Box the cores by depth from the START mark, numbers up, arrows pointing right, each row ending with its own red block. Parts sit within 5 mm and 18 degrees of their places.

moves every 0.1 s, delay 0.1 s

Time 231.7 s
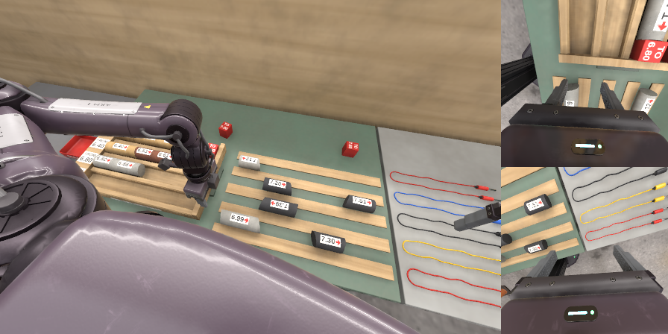C557 R621604273500600500590500456110e613508203 L469642314500600500524500597063e396557312 E526557

L544506472e559496542
L538507475e559490534
L530506479e552488524
L520505485e538489514
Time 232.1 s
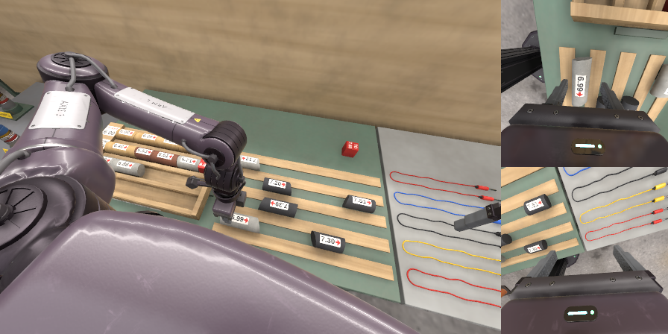C558 R621604273500600500590500456110e613508202 L487645303499600500524500597063e420556329 E526557

L510503491e522493506
L503501496e508496502
hold
hold
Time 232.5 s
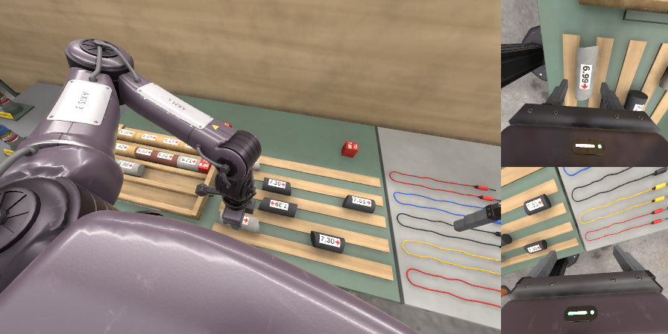C557 R621604273500600500590500456110e613509202 L491647300500600500524500597063e432553334 E526557

hold
hold
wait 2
L498500500
hold
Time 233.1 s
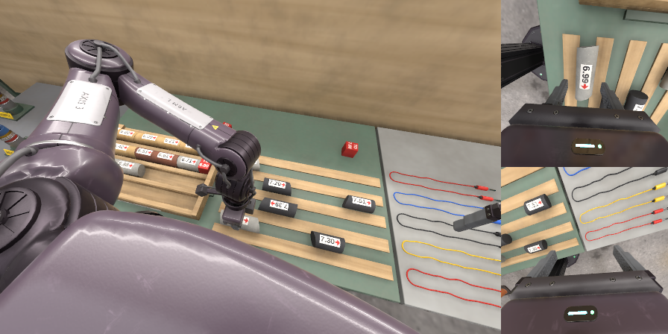C557 R621604273500600500590500456110e613508202 L491647300500600500524500597063e431553334 E526557

hold
L499500500
hold
L499501499
L498507500
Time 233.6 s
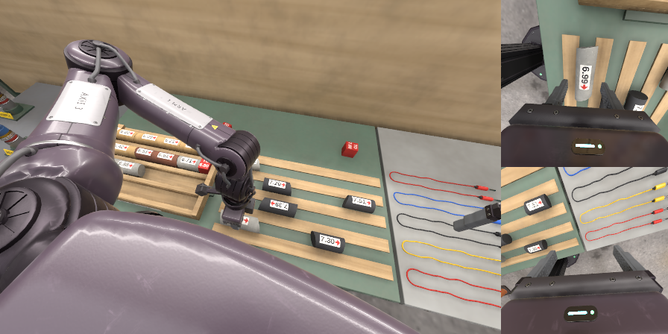C557 R621604273500600500590500456110e613508202 L491647300500600500524500597063e431553333 E526557

L498515501
L498521501
L499523500
L499520499501500500500
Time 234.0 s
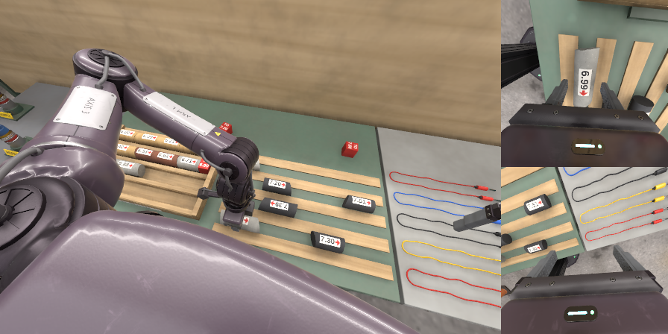C557 R621604273500600500590500456110e613508202 L491655300500600500524500597063e431557333 E526557

L499515499
L499509499
L499505499
hold
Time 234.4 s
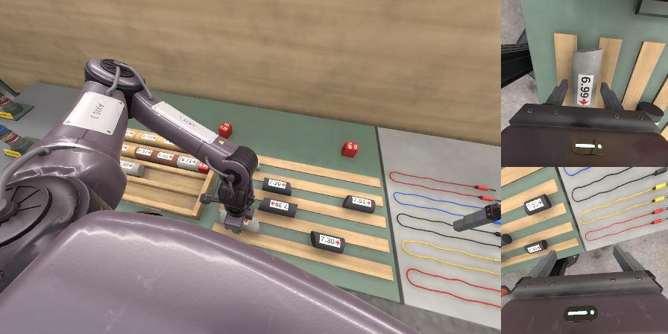C558 R621604273500600500590500456110e613508202 L491661300500600500524500597063e432561333 E526557

hold
hold
L499499500500500500467
hold
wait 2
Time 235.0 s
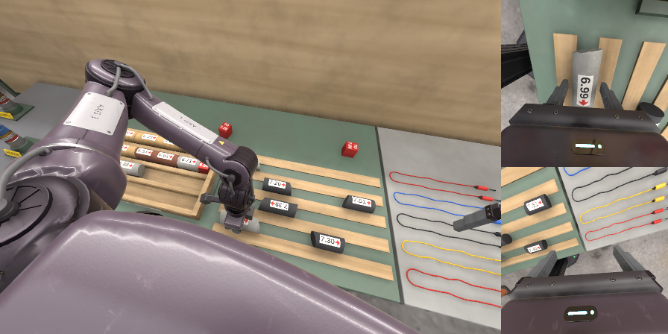C557 R621604273500600500590500456110e613508202 L491661300500600500524500597054e432561333 E526557

hold
hold
L499497499
L499491499
L500477500e499485502
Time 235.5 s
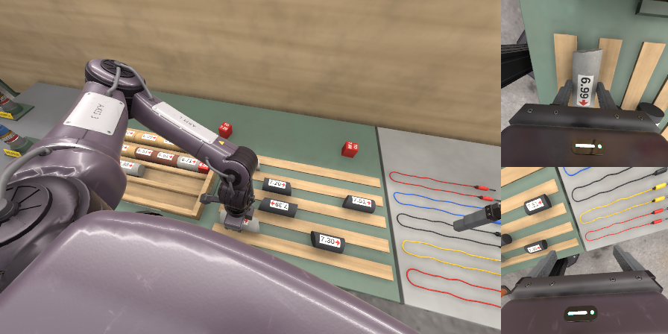C558 R621604273500600500590500456110e613508202 L490660300499600500524500597047e432561333 E526557

L499462500e495476502
Re500500503 L496455501e489474498
L491459505e484469495
L482473511e474475490
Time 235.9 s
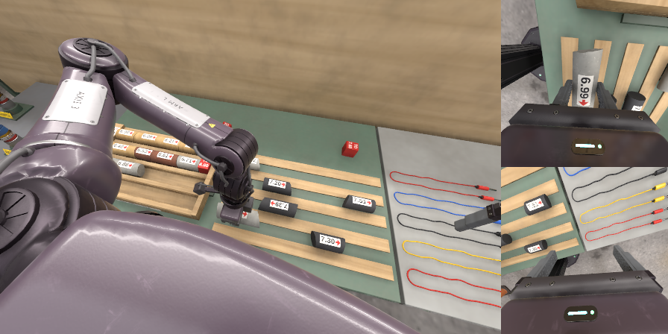C558 R621604273500600500590500456110e613508202 L489644301500600500524500597047e430552333 E526557

L473487518e458489483
L465495523e447498475
L458499525e444502467
L455499526e445507460
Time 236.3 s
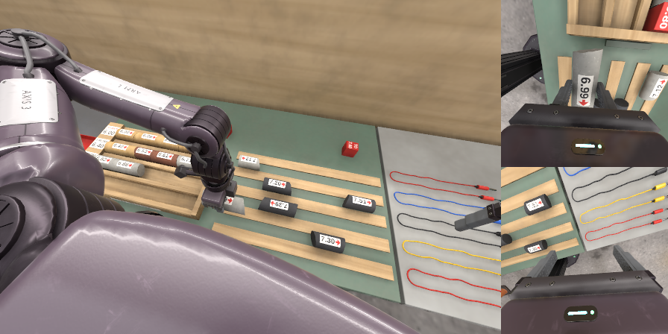C558 R621604273500600500590500456110e613508202 L477639309500600500524500597047e412546325 E526557

L455498526
L456498526
L455498526
L455498525
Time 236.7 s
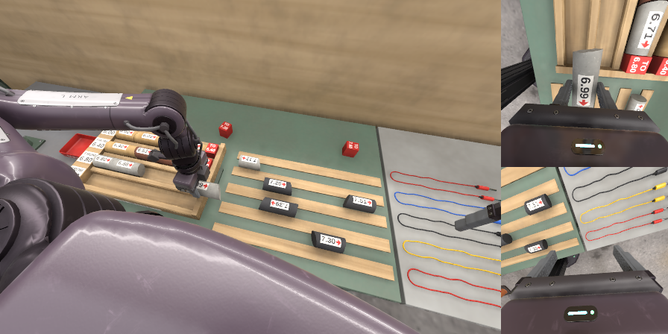C558 R621603273500600500590500456110e613508202 L457639321500600500524500597047e391550306 E526557

L455498524500500500500
L454498523
L453498522
L454497522e492497482
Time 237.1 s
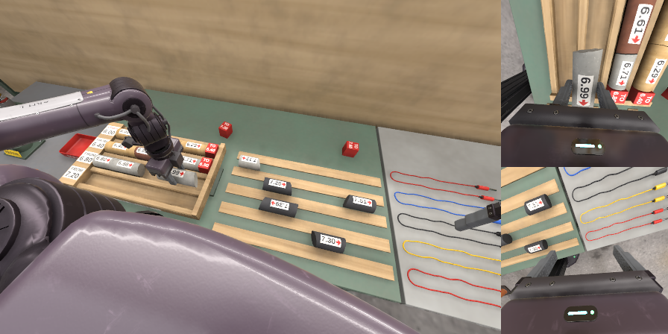C558 R621603273500600500590500456110e613508202 L437640332500600500524500597047e382554289 E526557

L456497521e494491487
L461499517e497492493
L469500513
L480500508
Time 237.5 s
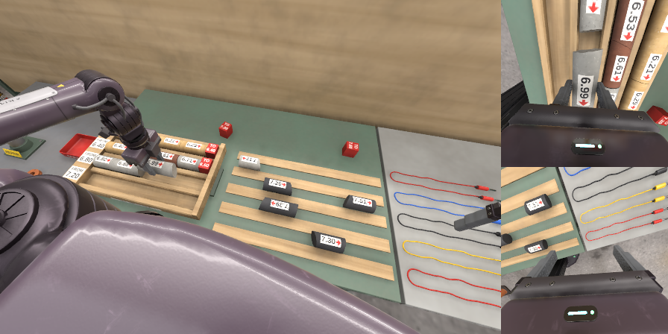C558 R621604273500600500590500456110e614508202 L418640341500600499524500597047e379553282 E526557

L490500504
L496499501
hold
hold
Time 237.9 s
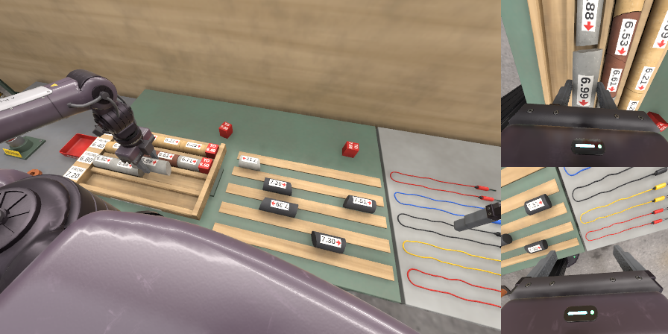C558 R621604273500600500590500456110e614508202 L414641343500600500524500597047e379552281 E526557

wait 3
L502497498
hold
hold
L501497498
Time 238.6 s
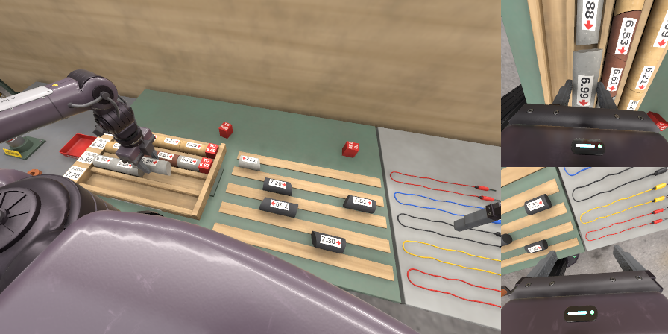C558 R621604273500600500590500456110e614508202 L414641343500600500524500597047e379552281 E526557

hold
hold
L500503498
L500510498
L500515498
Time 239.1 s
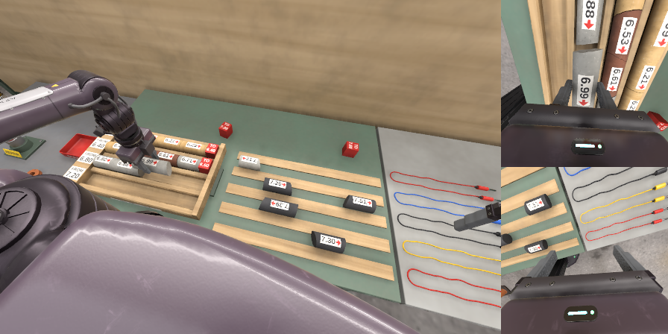C558 R621604273500600500590500456110e614508202 L414642342500600500524500597047e379552282 E526557

L500517499
L500517499
L500515499
L500512498
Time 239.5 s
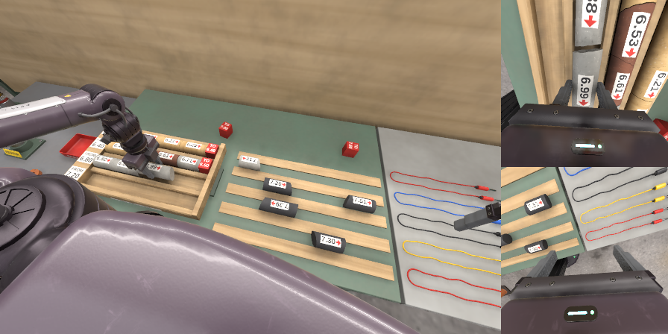C558 R621604273500600500590500456110e614508202 L414651342500600500524500597047e380552284 E526557

L499508499
L498504499
L499501499
L499499499
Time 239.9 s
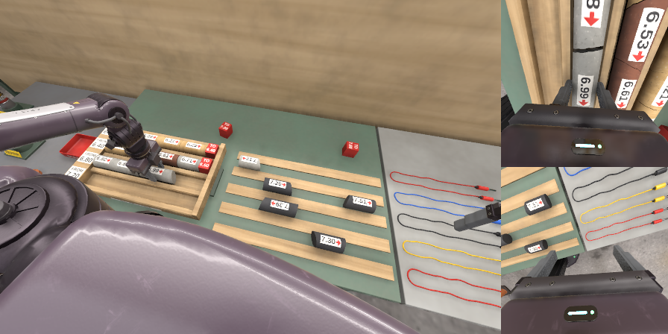C558 R621604273500600500590500456110e614508202 L413656343500600500524500597047e380552286 E526557

L500498499
hold
hold
L501499499500499500516
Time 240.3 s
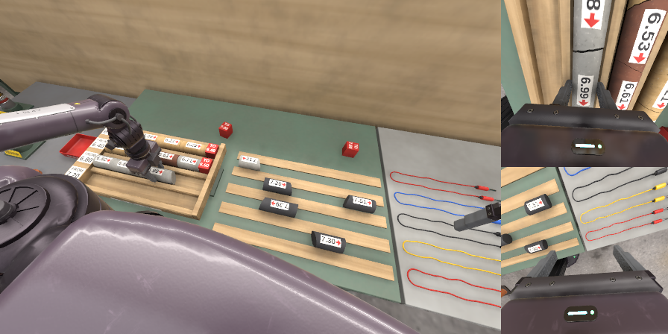C558 R621604273500600500590500456110e614508202 L413657343500600500524500597047e380552286 E526557

hold
hold
hold
hold
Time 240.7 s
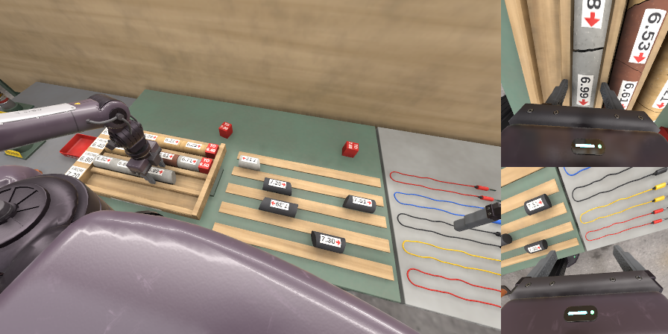C557 R621604273500600500590500456110e614508203 L413657343500600500523500597063e380552287 E526557

hold
L499496498
L499489498
L501479499500501500500
L502467499
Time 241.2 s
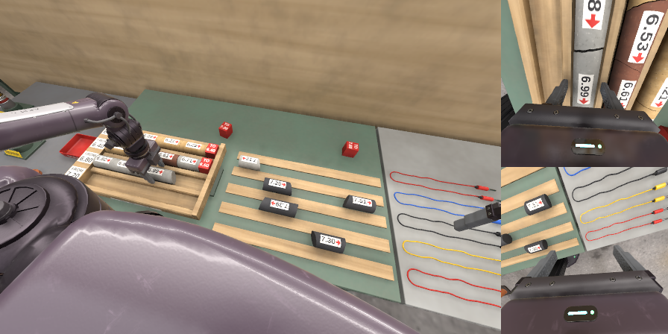C558 R621604273500600500590500456110e614508202 L413655343500600500523500597063e380552285 E526557

L504468499500504500500
L508480500500510500500
L515491502500516500500
L522497504500522500500
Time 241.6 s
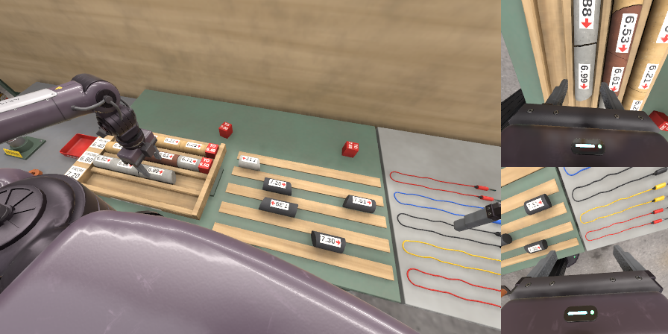C557 R621604273500600500590500456110e614508203 L415643343500600500530500595063e379551283 E526557

L525499504500526500500
L527499504500528500500
L527499503500528500500
L527499503500529500500
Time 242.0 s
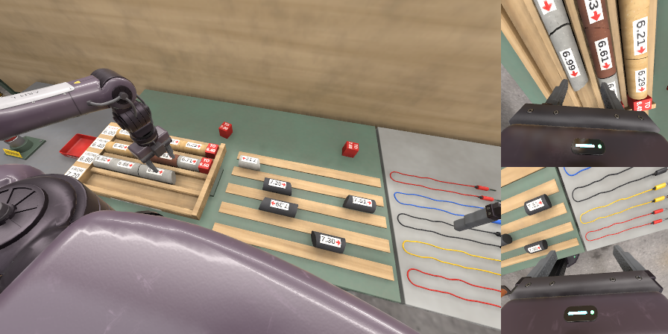C558 R621604273500600500590500456110e614508203 L425642345500600500564500577063e382552290 E526557

L528499503500529500500
L528499504500529500500
L528499504500529500500
L527500504500528499500
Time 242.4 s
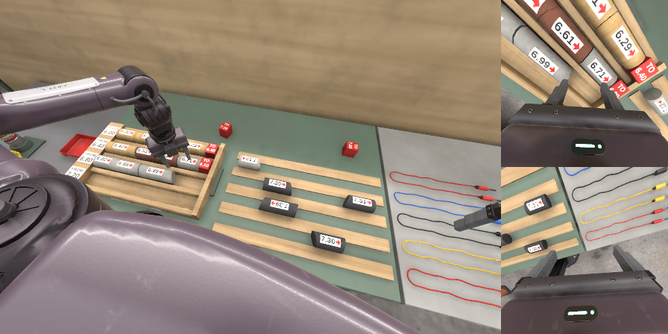C557 R621604273500600500590500456110e614508203 L438642347500600500591500542063e386553299 E526557

L527500503500528499500e514500521
L527499503501529500500e516498523
L527498504501529500500
L528499504500529500500
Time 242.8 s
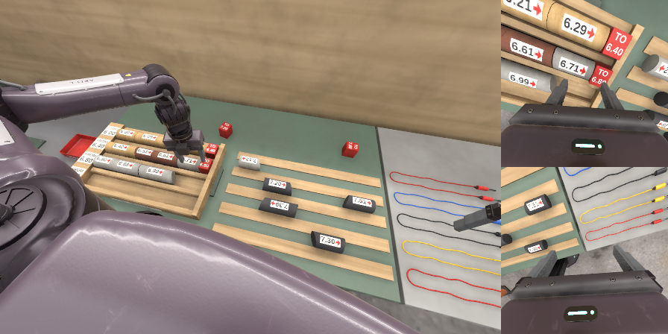C558 R621604273500600500590500456110e613508202 L450642349500600500600500499063e393553308 E526557

L528499504500528500500
L527499504500529500500
L527499504500529500500
L527500504500528499500
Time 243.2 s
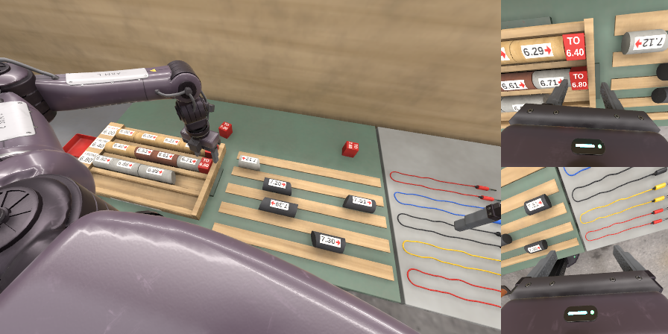C558 R621604273500600500590500456110e613508202 L462642351500600500589500455063e401553317 E526557

L527500504500529499500
L527499504500529500500e524495516
L527499503500529500500e527488517
L527499504501529500500e527489515
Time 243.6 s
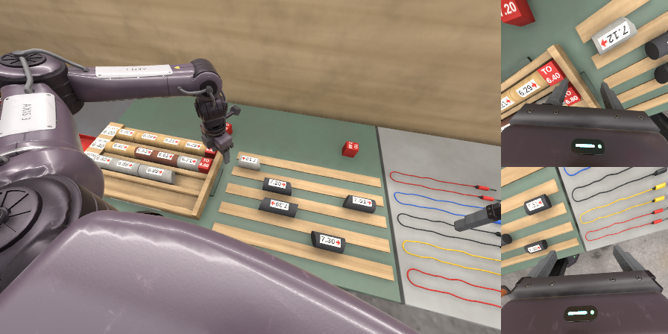C558 R621604273500600500590500456110e613508202 L474642354500600500561500421063e411552324 E526557

L527500504501528500500e528492514
L527501503500528500500e531490513
L526503504500529499500e530491511
L525505504500528500500
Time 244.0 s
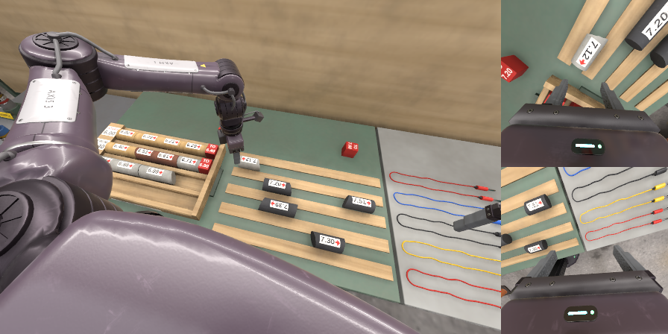C558 R621604273500600500590500456110e613508202 L487643356500600500522500402063e423548330 E526557

L523506504500525500500
L518507503500520500500
L512506501500513499500
L506503500500507499500
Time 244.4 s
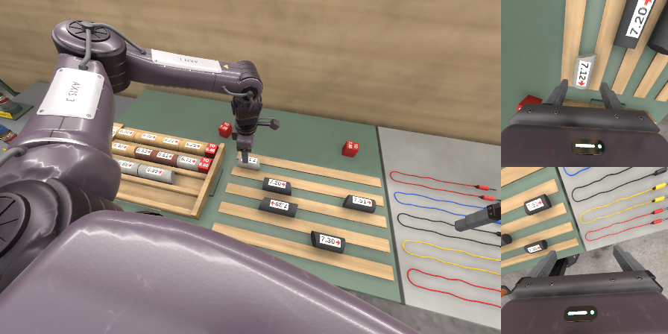C558 R621603273500600500590500456110e613508202 L497645358500600500484500401063e433546334 E526557

L501500499500503500500
L499499499
hold
hold
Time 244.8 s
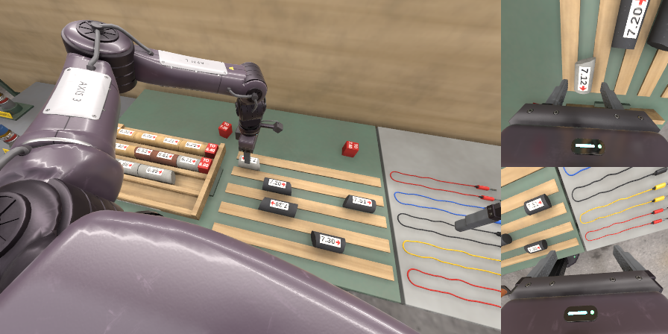C558 R621603273500600500590500456110e613508202 L499646358500600500477500403063e435546334 E526557

hold
hold
L498500500
L497500500
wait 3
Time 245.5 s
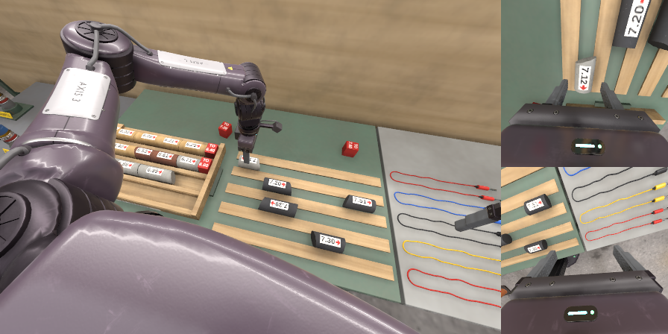C558 R621603273500600500590500456110e613508202 L498646358500600500477500403063e435546334 E526557

L500507500
L500516500
L499522500
L499523500
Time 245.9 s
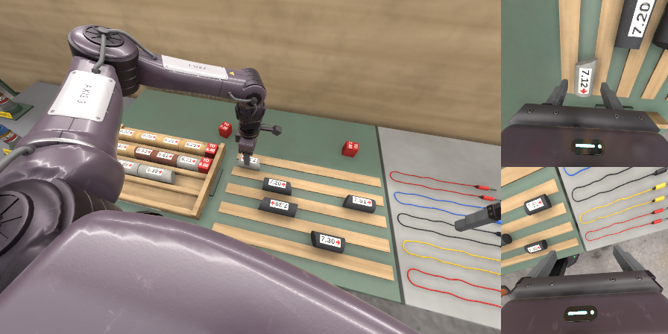C558 R621603273500600500590500456110e613508202 L498651358500600500477500403063e436548334 E526557

L499520499
L499515499
L499509499
L499504499
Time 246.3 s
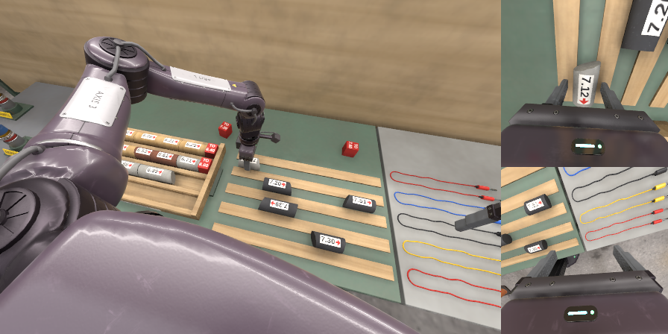C558 R621603273500600500590500456110e613508202 L498659358500600500477500403063e438553335 E526557

L499501499
hold
hold
L499499499500500500467
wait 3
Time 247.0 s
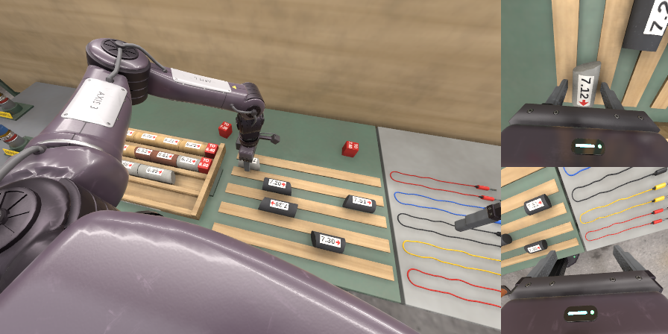C558 R621603273500600500590500456110e613508202 L498660358500600500477500403063e438553335 E526557

hold
L499500500
hold
hold
L499496500
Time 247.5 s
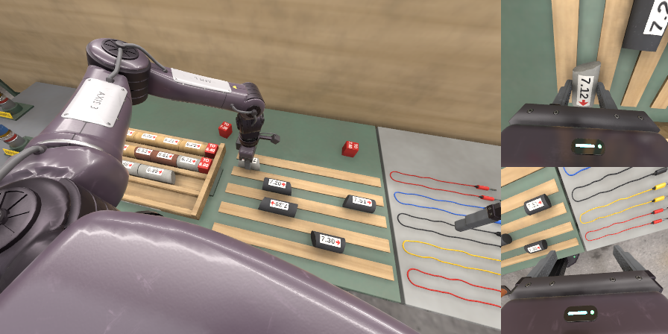C558 R621603273500600500590500456110e613508202 L498660358500600500477500403047e438553335 E526557

L499490500
L500476499
L499460498
L497454498501497499500
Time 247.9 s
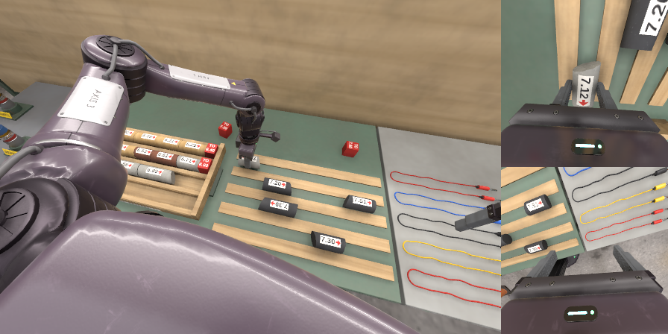C558 R621603273500600500590500456110e613508201 L498656358500600500477500403047e437551334 E526557

L495461497501493500500
L491475496500487500500
L486489495499480500500e490497497
L483498494499475500500e485500496
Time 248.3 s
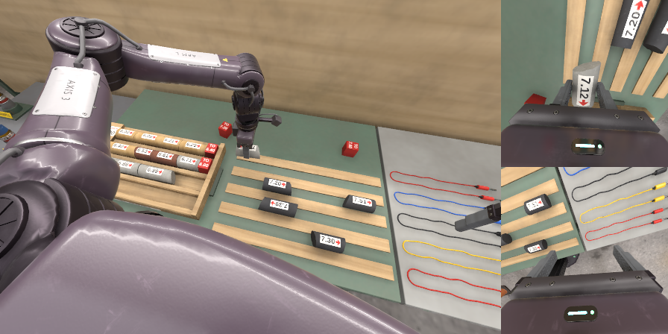C558 R621603273500600500590500456110e613508202 L496640358500600501488501401047e431545333 E526557

L481499493500472500500e484503495
L479499492500471500500e483504494
L480498492500471500500e481501493
L480498491500471500500e484498493
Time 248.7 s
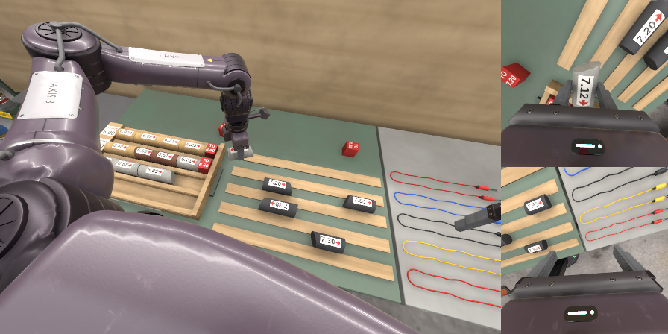C558 R621604273500600500590500456110e613508202 L488640355500600500529500404047e423546330 E526557

L480498492500471500500e486497493
L480499492500471500500e484499492
L480499492500471500500
L480498492500471500500
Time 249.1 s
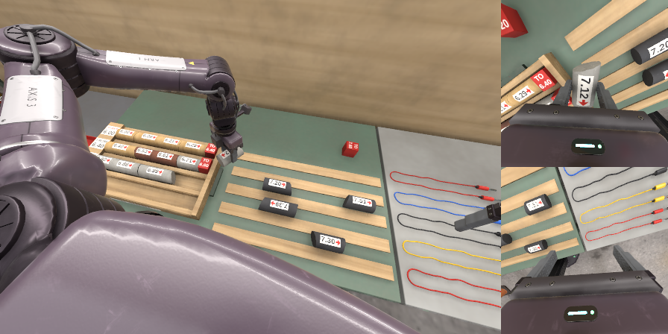C558 R621604273500600500590500456110e613508202 L480640351500600500568500427047e415545326 E526557

L480498492500471500500
L480499492500470500500
L481499492500470501500
L481498492500471501500
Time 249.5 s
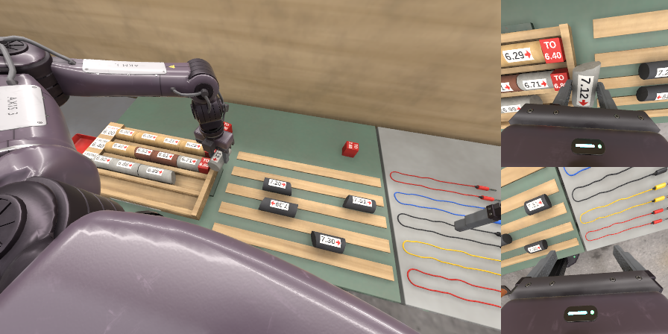C558 R621604273500600500590500456110e613508202 L471640348501600500593500464047e406547321 E526557

L481498492500471500500
L480499492500471500500
L480498492500471500500
L480498492500471500500
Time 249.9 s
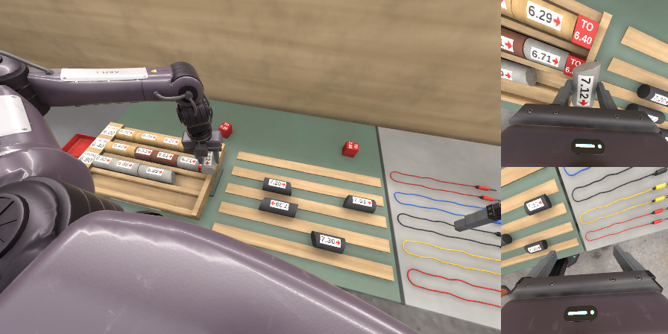C558 R621604273500600500590500456110e613508202 L462640345500600500600500508047e399549315 E526557

L481499492500471500500
L481499492500471500500
L481498492500471500500
L481498492500471500500
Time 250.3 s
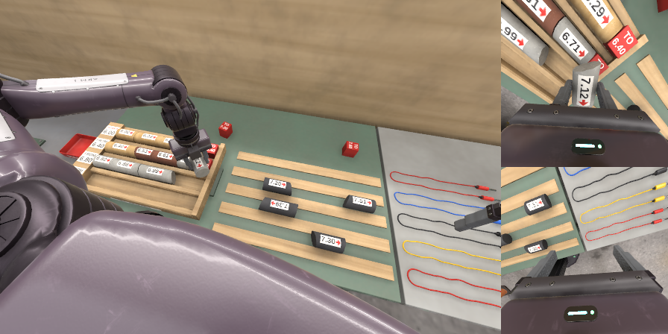C558 R621604273500600500590500456110e613508202 L454640342500600500586500551047e392551308 E526557

L481498491500471500500
L480498491500471500500
L481498492500471500500
L484499493500475500500
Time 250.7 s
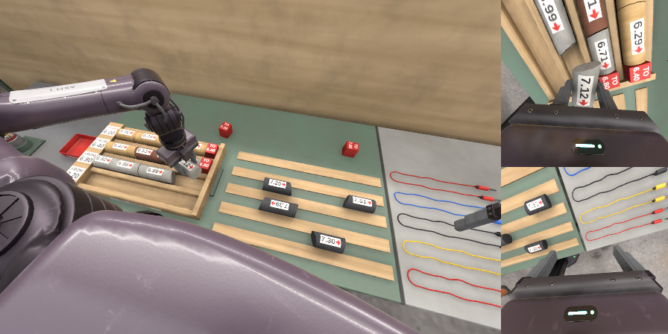C558 R621604273500600500590500456110e613508202 L445640339500600500555500583047e386552299 E526557

L487501495500480500500
L491502496500486500500
L495501497500492501500
L498500498
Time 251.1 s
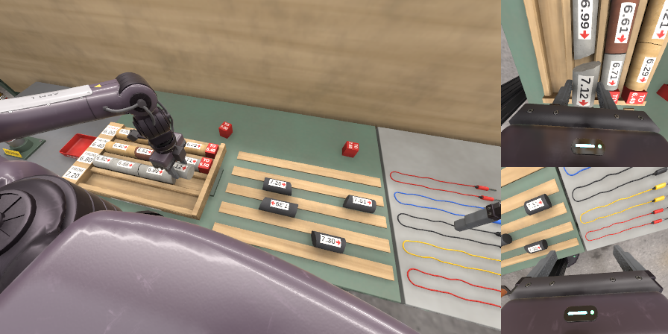C558 R621604273500600500590500456110e614508202 L440641337501600500526500596047e383552294 E526557

L500499499500499500500
hold
hold
hold
